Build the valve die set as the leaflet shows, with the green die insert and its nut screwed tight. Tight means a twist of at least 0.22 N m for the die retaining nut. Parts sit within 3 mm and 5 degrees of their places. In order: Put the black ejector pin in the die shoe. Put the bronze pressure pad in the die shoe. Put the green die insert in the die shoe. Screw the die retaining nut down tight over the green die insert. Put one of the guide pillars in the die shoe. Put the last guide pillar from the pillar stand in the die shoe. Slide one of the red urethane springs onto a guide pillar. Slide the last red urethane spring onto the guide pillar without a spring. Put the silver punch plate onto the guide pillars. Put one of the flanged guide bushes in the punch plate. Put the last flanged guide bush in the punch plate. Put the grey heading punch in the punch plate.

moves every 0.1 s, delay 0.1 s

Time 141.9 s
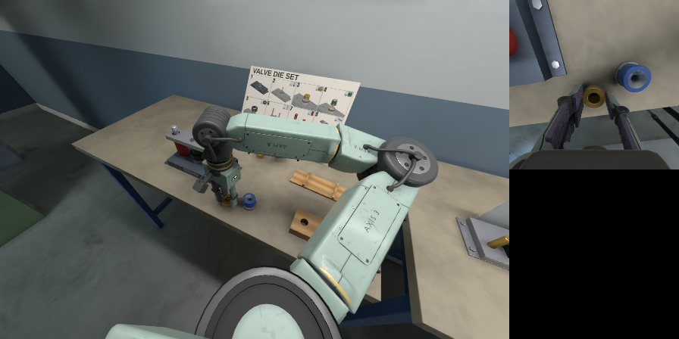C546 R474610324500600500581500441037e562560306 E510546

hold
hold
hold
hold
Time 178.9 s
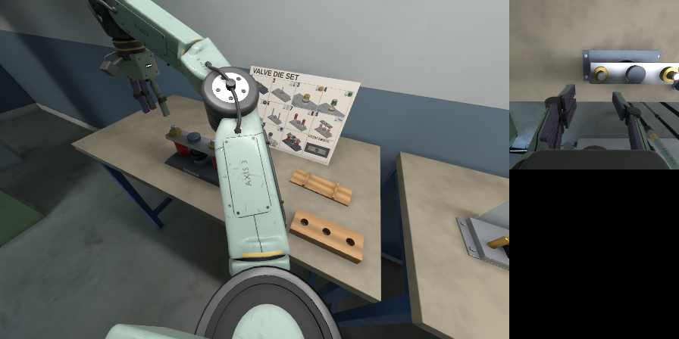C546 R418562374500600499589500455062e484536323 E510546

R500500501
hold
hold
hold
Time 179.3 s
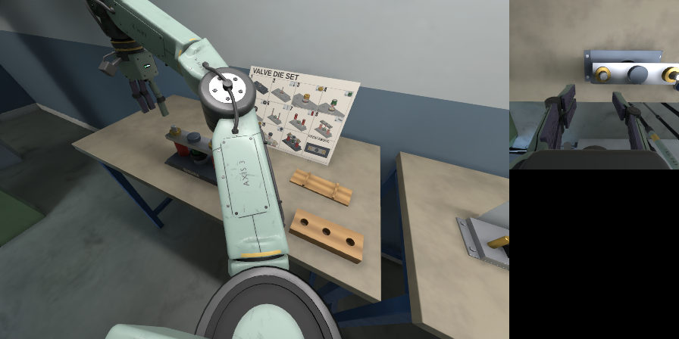C546 R417562375500600500589500455062e483536323 E510546

hold
hold
hold
hold
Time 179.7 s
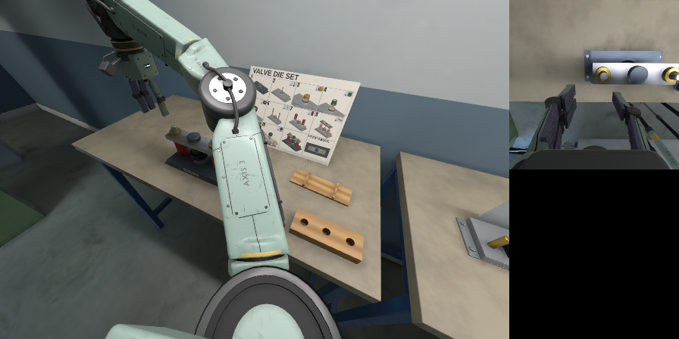C546 R417562375500600500589500455062e483536323 E510546

hold
hold
hold
hold
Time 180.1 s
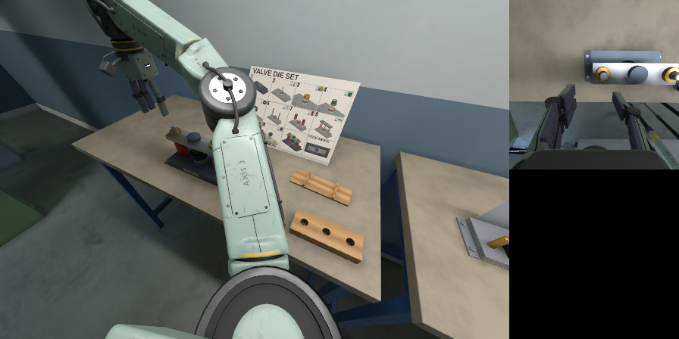C546 R417562375500600500589500455062e483536323 E510546

done
